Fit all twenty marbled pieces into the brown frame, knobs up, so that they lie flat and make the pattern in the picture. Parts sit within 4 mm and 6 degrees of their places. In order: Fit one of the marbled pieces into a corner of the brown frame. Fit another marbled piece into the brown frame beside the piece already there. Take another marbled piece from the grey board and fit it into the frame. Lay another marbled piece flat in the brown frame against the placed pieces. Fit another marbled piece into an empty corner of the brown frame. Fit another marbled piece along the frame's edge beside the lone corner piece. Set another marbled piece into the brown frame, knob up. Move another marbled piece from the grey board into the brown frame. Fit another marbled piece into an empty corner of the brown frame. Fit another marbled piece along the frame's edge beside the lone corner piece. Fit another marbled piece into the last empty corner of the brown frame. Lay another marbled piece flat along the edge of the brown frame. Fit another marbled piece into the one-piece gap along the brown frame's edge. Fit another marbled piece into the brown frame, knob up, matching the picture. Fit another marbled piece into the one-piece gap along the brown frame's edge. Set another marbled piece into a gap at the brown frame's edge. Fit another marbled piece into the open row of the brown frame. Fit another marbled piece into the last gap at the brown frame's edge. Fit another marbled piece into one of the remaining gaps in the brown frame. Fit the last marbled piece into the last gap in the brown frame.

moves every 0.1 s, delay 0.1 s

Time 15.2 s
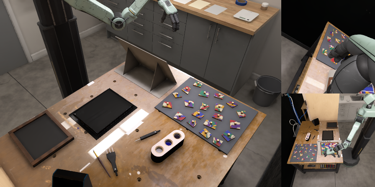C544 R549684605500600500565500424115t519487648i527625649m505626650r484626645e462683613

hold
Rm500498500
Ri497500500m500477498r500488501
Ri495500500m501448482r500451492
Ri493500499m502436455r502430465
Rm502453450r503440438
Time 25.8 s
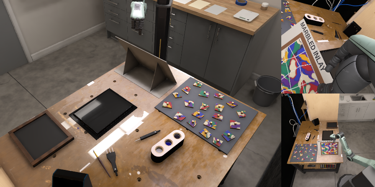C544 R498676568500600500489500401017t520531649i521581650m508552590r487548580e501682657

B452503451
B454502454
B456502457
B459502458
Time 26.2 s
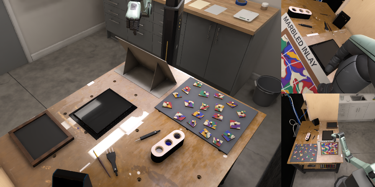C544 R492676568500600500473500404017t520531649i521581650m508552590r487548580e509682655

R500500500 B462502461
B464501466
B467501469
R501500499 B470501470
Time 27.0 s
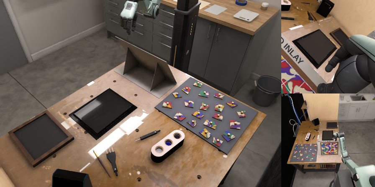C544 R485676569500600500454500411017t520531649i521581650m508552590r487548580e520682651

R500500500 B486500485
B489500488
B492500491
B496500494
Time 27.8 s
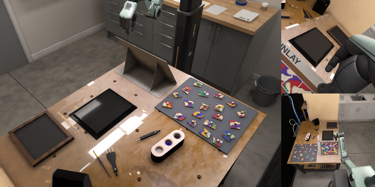C544 R484676569500600500450500413017t520531649i521581650m508552590r487548580e522682650

hold
hold
B499500500
B496500499
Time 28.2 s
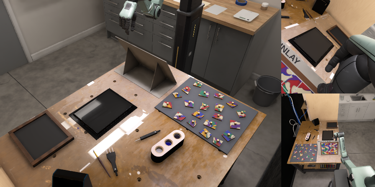C544 R484676569500600500450500413017t520531649i521581650m508552590r487548580e522682650

B491500498
B486500498
B481500497
B476500496
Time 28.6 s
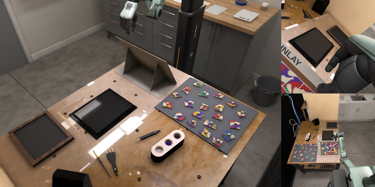C544 R486676567500600500449500414017t520531649i521581650m508552590r487548580e526682647

B471500496
B466500494
B461500492
B457500491
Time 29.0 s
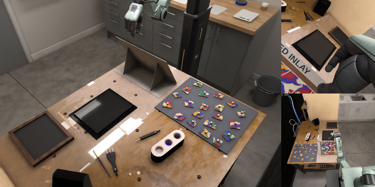C544 R495676560500600500447500415017t520531649i521581650m508552590r487548580e536682639

B454500489
B451500487
B447500486
B444501486
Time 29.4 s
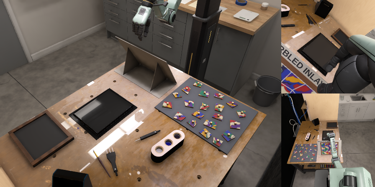C544 R507676549500600500444500417017t520531649i521581650m508552590r487548580e551682626

B442501485
B440501486
B438501485
B437501484
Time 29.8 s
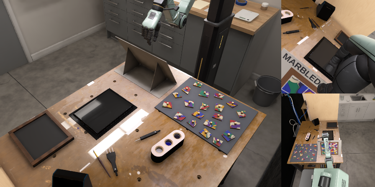C544 R520676535500600500440500420017t520531649i521581650m508552590r487548580e568682611

B436501485
B436501485
B436501484
B436501484
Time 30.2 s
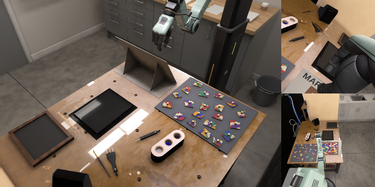C544 R534676520500600500436500423017t520531649i521581650m508552590r487548580e585682593

B437501485
B439501485
B441501486
B443501486
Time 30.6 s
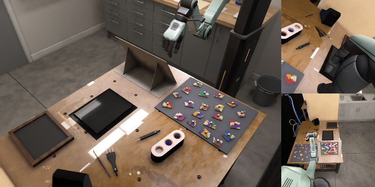C544 R546676505500600500433500426017t520531649i521581650m508552590r487548580e601682575

B445501487
B447501488
B451500489
B455500489
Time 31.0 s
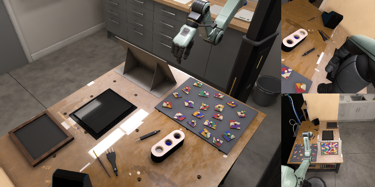C544 R557676491500600500430500429017t520531649i521581650m508552590r487548580e614682559

B459500489
B463500490
B468500491
B472500492
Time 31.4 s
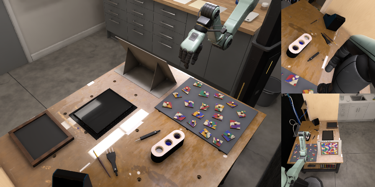C544 R564676481500600500428500431017t520531649i521581650m508552590r487548580e623682548

B477500494
B482500495
B487500496
B492500497
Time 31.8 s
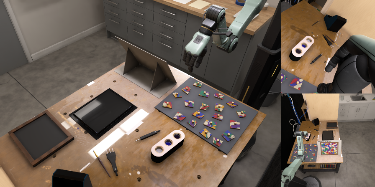C544 R567676476500600500427500432017t520531649i521581650m508552590r487548580e627682542

hold
hold
R501500500500499500500 B500500500
R507504491500494500500
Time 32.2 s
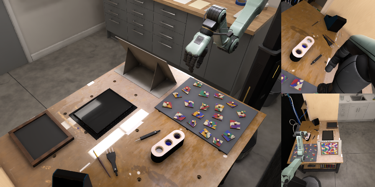C544 R567676476500600500427500432017t520531649i521581650m508552590r487548580e628682541

R516510479500487500500
R526517468500479500500
R532522462500474500500
R535526461500472500500
